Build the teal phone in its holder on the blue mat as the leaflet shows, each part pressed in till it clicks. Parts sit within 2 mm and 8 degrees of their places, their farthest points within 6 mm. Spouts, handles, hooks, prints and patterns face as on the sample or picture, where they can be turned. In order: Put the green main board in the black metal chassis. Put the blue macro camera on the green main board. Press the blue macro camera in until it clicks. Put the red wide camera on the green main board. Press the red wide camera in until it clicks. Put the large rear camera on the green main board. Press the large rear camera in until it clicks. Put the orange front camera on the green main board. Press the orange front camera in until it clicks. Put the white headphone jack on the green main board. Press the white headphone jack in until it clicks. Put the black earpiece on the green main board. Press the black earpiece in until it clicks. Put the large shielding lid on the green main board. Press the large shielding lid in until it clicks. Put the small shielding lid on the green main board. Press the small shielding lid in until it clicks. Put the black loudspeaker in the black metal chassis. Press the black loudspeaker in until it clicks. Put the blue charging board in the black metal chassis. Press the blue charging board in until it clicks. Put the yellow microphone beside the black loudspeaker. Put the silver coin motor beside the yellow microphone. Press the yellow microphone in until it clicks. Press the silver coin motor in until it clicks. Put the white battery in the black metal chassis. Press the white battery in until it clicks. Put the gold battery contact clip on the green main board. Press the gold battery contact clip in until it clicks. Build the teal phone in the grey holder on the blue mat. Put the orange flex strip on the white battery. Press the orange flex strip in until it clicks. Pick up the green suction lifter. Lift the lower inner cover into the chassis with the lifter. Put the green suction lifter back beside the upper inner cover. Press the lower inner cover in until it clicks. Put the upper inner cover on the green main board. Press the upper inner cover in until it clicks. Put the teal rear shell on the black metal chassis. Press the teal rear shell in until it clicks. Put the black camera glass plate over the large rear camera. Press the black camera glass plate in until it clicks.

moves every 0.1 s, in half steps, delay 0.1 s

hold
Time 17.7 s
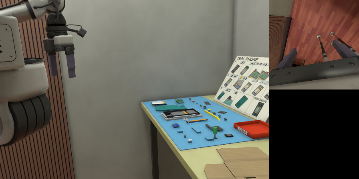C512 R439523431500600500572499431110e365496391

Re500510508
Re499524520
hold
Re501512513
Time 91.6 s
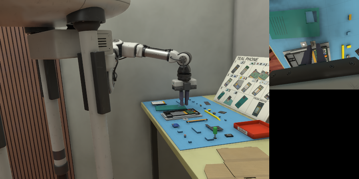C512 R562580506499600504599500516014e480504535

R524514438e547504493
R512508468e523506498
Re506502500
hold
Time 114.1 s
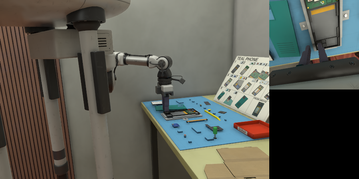C512 R536582504500600500517500401023e452516537

R510488412e555476502
R511492383e580476502
R512498369500500500500
R512504371
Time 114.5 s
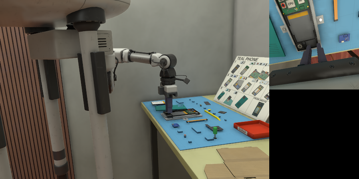C512 R538579485500600500516500401018e462512537

R510504393
R506500425
R503498462
R501500486
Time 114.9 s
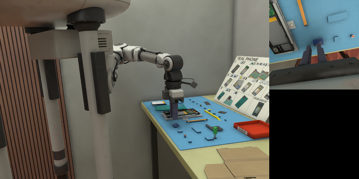C512 R539580466500600500517500401018e483509536

hold
hold
R500512500
R500524500
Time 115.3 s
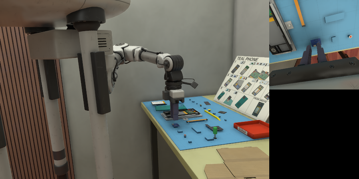C512 R540580465500600500517500401018e484510535

R500528498
R500522498e506502500
R498514500
R498508501
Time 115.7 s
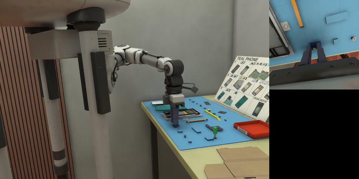C512 R540585465500600500517500401018e486511535

R500504500
hold
R500502500500500500489
hold
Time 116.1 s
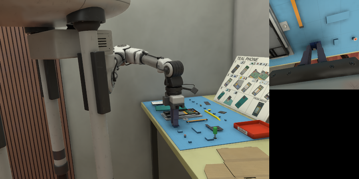C512 R540585465500600500517500401017e486511535

hold
hold
hold
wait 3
R500486502
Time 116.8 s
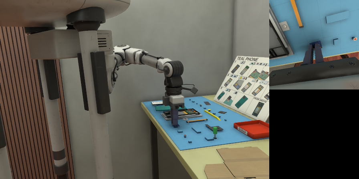C512 R540585465500600500516500401007e485511535

R500472506
R499470527
R496480555
R491490593
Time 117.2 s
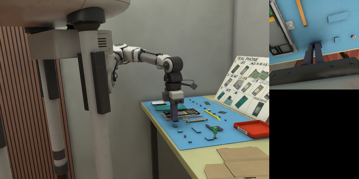C512 R539581470500600500516500401007e479510536

R489496619e391510508
R489504611
R492506581
R498506541
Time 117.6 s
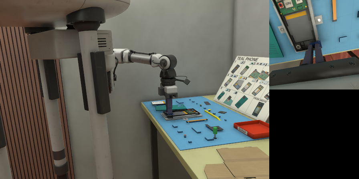C512 R537581489500600499517499401007e463512538

R500502515
hold
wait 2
R500502498502506499500
R500506498505510497500
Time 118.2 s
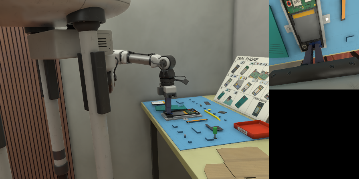C512 R537581493500600500516500401007e460513538

R500508498505508497500
R500510498
R500510500
R500508500
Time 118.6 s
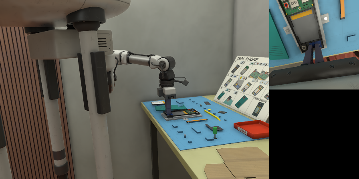C512 R537582492502600502512502401007e460513538

R500504500
hold
hold
R500500500500500500505
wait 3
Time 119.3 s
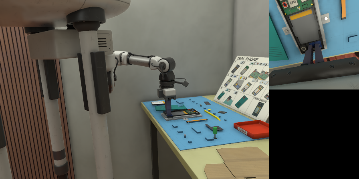C512 R537583492502600502512502401007e460514538

hold
hold
R500498500500500500494
R500496500
R498494500499498514500
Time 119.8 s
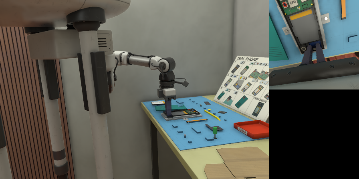C512 R537583492502600502512502401012e460514538

R495494497494496540500
R496494493491496560500
R496494493490496565500e618488489
R497494495489494567500
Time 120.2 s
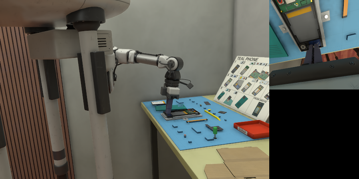C512 R536582491473596498513501401003e478511537

R497494495487494567500e609494476
R501498496491496553500e587486474
R502504500496498526500
R500508500
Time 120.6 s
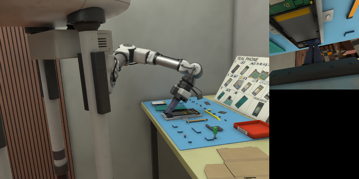C512 R536581491437577490516500401003e495510533

R498510501500500500500
R500508500
hold
hold
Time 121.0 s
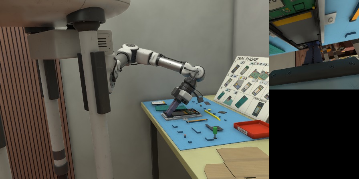C512 R536583491436576489517500401003e495511533

hold
R500502500
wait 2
R496512499
R492522498
R492526498
R492528498
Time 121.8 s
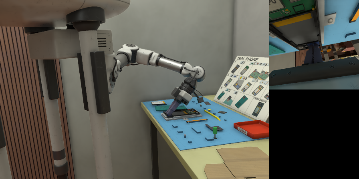C512 R536583491437577490516500401003e495512533

R494514499
R499504498
R499500498
hold
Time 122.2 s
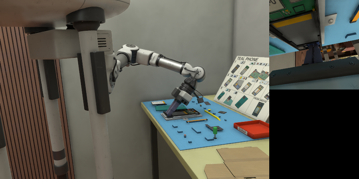C512 R536583491436576490516500401003e495512533

hold
R500494500
R502488500500500498516e499486498
R519484505502500492500e501484496
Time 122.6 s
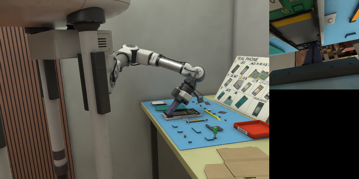C512 R536583491436576489516500401003e495512533

R542484513502500484500e505488495
R575486523504500474500e512490493
R598488529504500466500e517490492
R610492532506500460500e521494491
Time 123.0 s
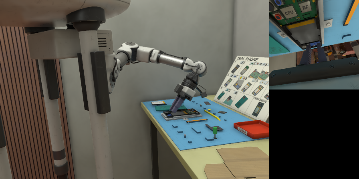C512 R544580493445583491517500401019e496509532

R611496532506500460500e518498492
R611500532508500459500e520504493
R611504534508500459500e520510495
R613506533506502458500e520512495
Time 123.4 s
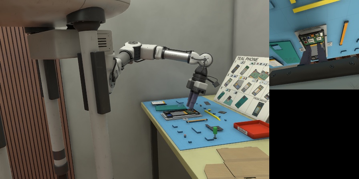C512 R569579500472596495517500401019e501509530

R609510534506500460500e520514495
R588508526506500467500
R564504518504500476500
R532500510503500486500
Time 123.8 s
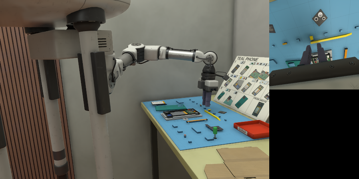C512 R589580506496600499517500401019e505512529

R511500505501500494500
R502500500
hold
R500502500
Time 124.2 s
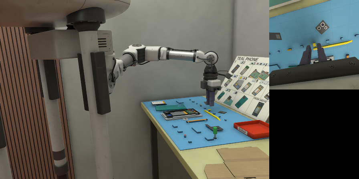C512 R592580507500600500517500401019e505512529

R498514500
R498524500
R500526500
R500522500
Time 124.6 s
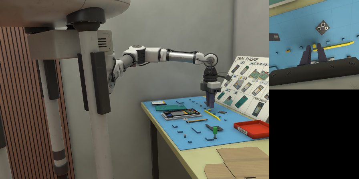C512 R591583507500600500517500401019e505513529

R500516502
R500510502
R500504500
hold
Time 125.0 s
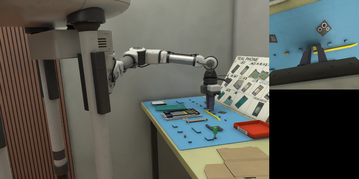C512 R591586507500600500517500401019e505515530

R500500500500500500489
R500500500
hold
hold
hold
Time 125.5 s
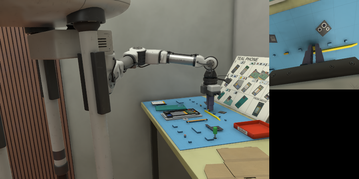C512 R591586507500600500517500401009e505515530

hold
R500500500500500500497
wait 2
R500484500e499484498
R496468499
R480466497
R457480491
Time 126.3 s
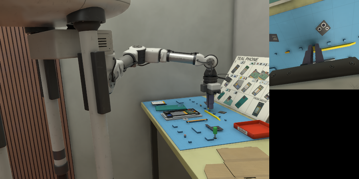C512 R591583507500600500517500401008e505513529

R427488488
R404488482e420476521
R391492481e411472519
R390494478e410476514
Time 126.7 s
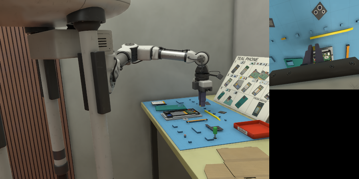C512 R575579504500600500517500401008e488508534

R390500478e408484512
R390504478e407488508
R390508478e406490503
R392510479e407494499
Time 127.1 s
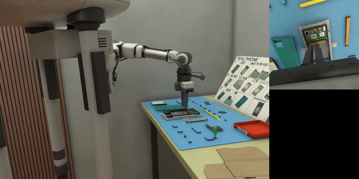C512 R556579500501600501517500401008e474505536

R411510484e425498495
R439510489e445500496
R468508494
hold
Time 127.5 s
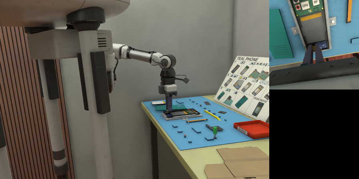C512 R537581497501600500517500401008e457504535

R498500500500500502500
hold
R500500500
R500506500
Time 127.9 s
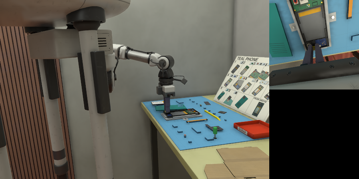C512 R536581497500600500517500401008e457504535

R500512500500498500500
R500514500
hold
R500504500
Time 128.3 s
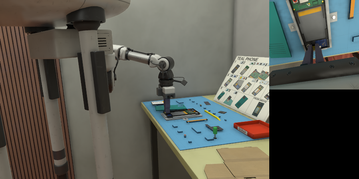C512 R536583497500600500517500402008e457505535

hold
hold
R500500500
R500500500500500500505
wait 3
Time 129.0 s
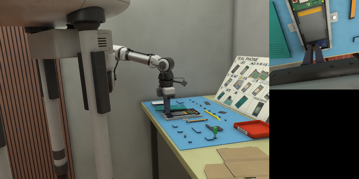C512 R536583497500600500517500402008e457505536

hold
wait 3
R500492500
R501486496500500500505
R503482478
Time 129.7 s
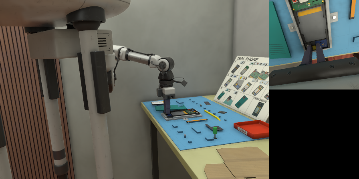C512 R536583497500600500517500402013e457505535

R505484454
R510486420
R514488394e583510505
R516492380e605514502
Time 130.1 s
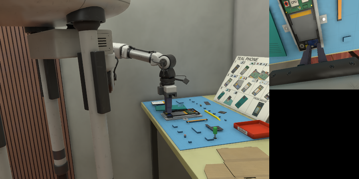C512 R538579485500600501517501402018e468504535

R514496378e616504490
R514498378e624486476
R514502378498502500500e629486462
R516508380e630488452
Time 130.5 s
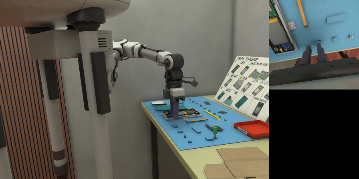C512 R541578463500600501517501402018e486503533

R515510384e629510448
R512506404e608532455
R509502432e575528465
R505500464e538514481
